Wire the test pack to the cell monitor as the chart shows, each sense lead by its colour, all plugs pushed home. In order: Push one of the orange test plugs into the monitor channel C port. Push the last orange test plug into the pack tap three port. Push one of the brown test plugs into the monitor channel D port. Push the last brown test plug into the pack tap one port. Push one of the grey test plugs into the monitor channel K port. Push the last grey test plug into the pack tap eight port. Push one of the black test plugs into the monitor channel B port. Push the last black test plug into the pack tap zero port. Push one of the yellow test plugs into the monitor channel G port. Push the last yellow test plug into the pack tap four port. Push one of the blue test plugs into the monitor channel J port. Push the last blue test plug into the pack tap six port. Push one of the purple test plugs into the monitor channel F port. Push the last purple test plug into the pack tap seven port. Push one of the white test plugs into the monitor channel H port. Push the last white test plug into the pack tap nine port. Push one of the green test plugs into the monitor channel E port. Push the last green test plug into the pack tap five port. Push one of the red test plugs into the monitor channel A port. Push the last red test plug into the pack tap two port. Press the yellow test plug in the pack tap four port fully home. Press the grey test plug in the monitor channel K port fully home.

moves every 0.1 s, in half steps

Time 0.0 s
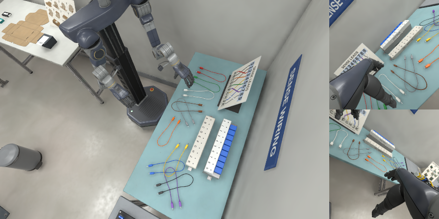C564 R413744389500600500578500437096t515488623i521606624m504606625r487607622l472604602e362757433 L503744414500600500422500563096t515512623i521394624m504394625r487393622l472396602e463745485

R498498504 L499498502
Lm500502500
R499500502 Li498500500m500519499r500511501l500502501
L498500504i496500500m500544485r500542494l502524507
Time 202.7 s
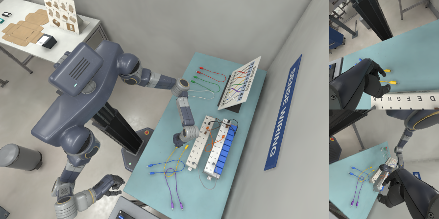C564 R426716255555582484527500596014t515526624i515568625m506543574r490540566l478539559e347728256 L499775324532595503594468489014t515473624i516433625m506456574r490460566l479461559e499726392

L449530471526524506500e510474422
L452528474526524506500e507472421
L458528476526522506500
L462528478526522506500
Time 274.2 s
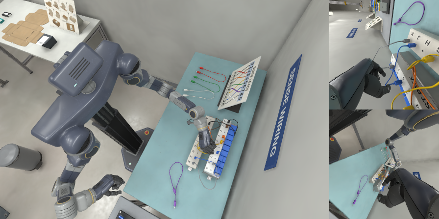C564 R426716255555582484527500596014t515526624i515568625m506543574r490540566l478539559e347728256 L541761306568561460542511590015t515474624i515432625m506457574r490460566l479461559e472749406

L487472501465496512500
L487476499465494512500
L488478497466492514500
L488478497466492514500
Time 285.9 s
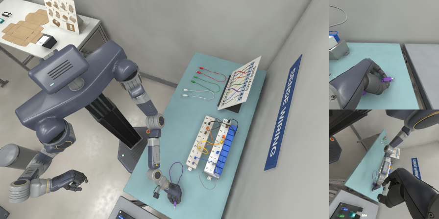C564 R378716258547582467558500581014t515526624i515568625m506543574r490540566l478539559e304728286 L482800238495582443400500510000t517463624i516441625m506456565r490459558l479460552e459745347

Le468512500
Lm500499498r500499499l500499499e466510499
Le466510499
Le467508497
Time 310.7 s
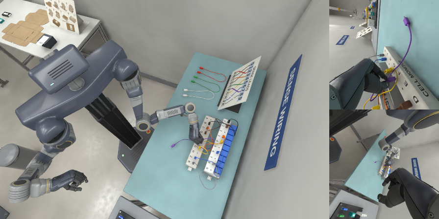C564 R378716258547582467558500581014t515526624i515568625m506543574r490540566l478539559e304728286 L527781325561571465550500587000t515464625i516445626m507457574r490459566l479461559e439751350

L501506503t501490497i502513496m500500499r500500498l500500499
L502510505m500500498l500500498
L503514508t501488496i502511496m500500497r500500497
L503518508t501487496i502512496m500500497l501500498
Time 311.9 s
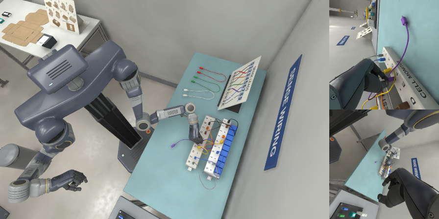C564 R378716258547582467558500581014t515526624i515568625m506543574r490540566l478539559e304728285 L527783325561570463550501586000t514461624i517446626m507456567r490459560l479460554e440751351

L508518512t503479492i504525489m500499499l500500499
Lt503478491i504526488m500499499
Lt504477490i505527487r499499499l500500499
Lt504476490i505528487m500500499
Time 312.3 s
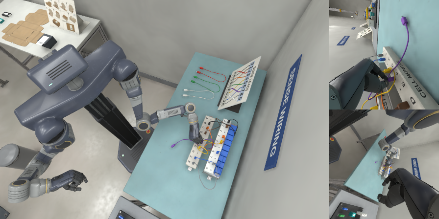C564 R378716258547582467558500581014t515526624i515568625m506543574r490540566l478539559e304728285 L527783325561570463550501586000t514460624i516446626m507455566r490458559l478460553e440751351

Lt504475489i506530486r500499499l500499499
hold
L507516509t504474488i506531485m500500499r500500499
L504508506502500501500t503482492i504522490m500500501r500501501l501501501
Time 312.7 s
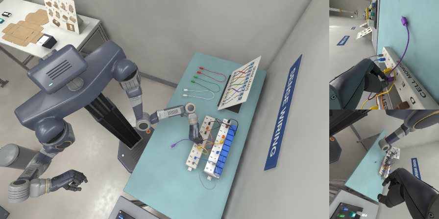C564 R378716258547582467558500581014t515526624i515568625m506543574r490540566l478539559e304728285 L527783325561570463550501586000t514460624i516446626m507456565r490458558l478459553e440751351

L499500502500500500500t502498498i500501499m500501505r500500503l501501504
L499498502t501509500i498489500m500501508r500500505l501502505
Lt501510500i499488499m500500507r500501503l500501504
Li499490499m500500502r500500502
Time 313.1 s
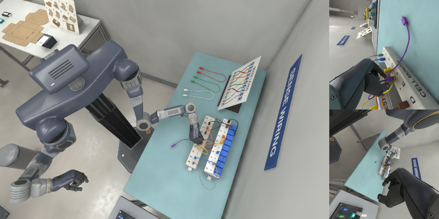C564 R379716258546582467558500581014t515526624i515568625m506543574r490540566l478539559e304728285 L528783326561570464550501587008t515469624i515437625m507456573r490459563l479461558e439752351

Lt500504500i500496499m500500501r500500502l500500502
Li499500500
Li500501500r500500502
L502502501r500501501
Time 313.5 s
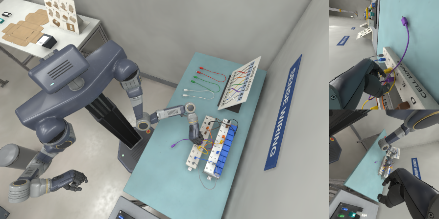C564 R378716258547582467558500581014t515526624i515568625m506543574r490540566l478539559e304728286 L527783325561570464550501586010t515471624i515435625m507457574r490459565l479461559e439751351

Lt500499500i500501500r500501501
Lr500501501e501496492
hold
hold
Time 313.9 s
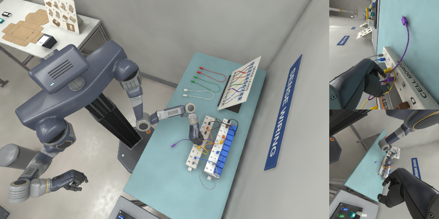C564 R378716258547582467558500581014t515526624i515568625m506543574r490540566l478539559e304728286 L527783325561570463550501587009t515470624i515436625m507457574r490460566l479461559e439751350

hold
L491482505t500503500i500497500
L482464512499500502500
L472448516499496508500
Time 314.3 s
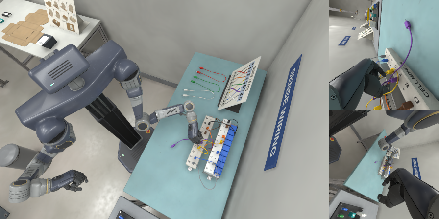C564 R378716258547582467558500581014t515526624i515568625m506543574r490540566l478539559e304728286 L525778327561571464550502587013t515473624i515433625m507457574r490460566l479461559e438751351

L465438518498490514500e487494488
L465446516499484523500e493488480
L468462510499482528500e499488476
L470476509499480530500
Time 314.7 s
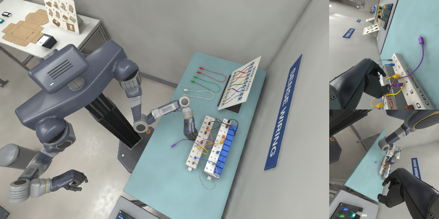C564 R378716258547582467558500581014t515526624i515568625m506543574r490540566l478539559e304728286 L517768329551580470538510592014t515473624i515433625m507457574r490460566l479461559e436749347

L473484508498480532500
L474494506500480532500
L474500506500480530500
L474506506499480530500
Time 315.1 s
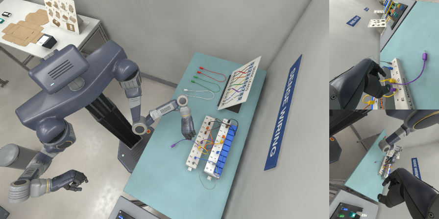C564 R378716258547582467558500581014t515526624i515568625m506543574r490540566l478539559e304728286 L511767331536591477520517597014t515473624i515433625m507457574r490460566l479461559e435747343

L474510505499482530500
L475514503499482530500e491486479
L475518503500480530500
L476522501500480530500
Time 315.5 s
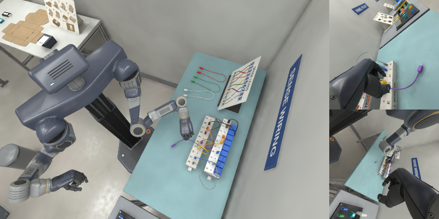C564 R378716258547582467558500581014t515526624i515568625m506543574r490540566l478539559e304728286 L504771331517597480501520598014t515473624i515433625m507457574r490460566l479461559e433745340

L478524502499480530500
L478526502499480530500
L478526502500480530500
L478526502499482530500
